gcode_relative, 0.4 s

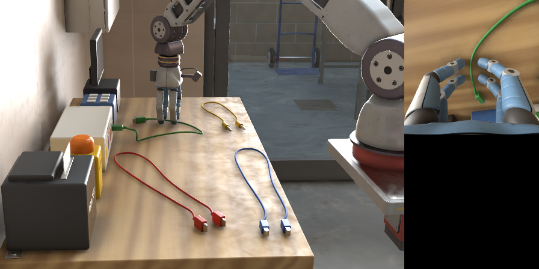R 733 -483 16, 0 0 -100, 24 97 0, 23, tips 18 -20 147, 18 19 147, -18 21 147, -18 -20 147. Base. Camera 846 1181 536, -12 -94 -32, -99 12 1

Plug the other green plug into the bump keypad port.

G91 G1 X28.5 Y-2.5 Z26.9 A0.3 B1.4 C14.7 S32.0
M100 (thumb) 0.0 -2.5 0.2
M100 (index) 0.0 2.3 -0.1
M100 (middle) 0.0 2.2 -0.1
M100 (ring) 0.0 -2.4 0.3
